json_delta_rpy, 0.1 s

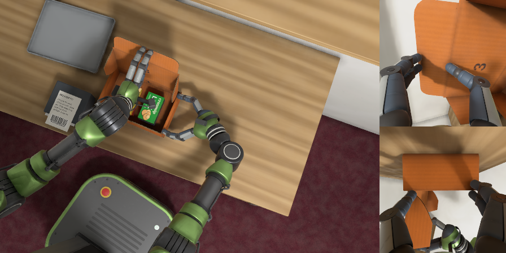R 518 2 859, -19 88 -43, -97 -24 -8, 104, tips 0 -62 146, 12 60 146, -12 59 147. L 577 138 1013, 95 18 -26, -25 -6 -97, 45, tips 0 14 141, 12 -48 149, -12 -49 148. Base. Camera 326 -180 2309, 13 8 -99, 56 -83 0

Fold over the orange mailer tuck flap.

{"right": {"grip": 0.80}, "left": {"position": {"x": 4.7, "y": 1.5, "z": -5.2}, "rotation": {"roll": 0.5, "pitch": -2.8, "yaw": 0.0}, "grip": 0.11, "thumb": {"thumb_x": 0.0, "thumb_y": -1.7, "thumb_z": -0.3}, "middle": {"middle_x": 0.0, "middle_y": 1.5, "middle_z": -0.5}}}
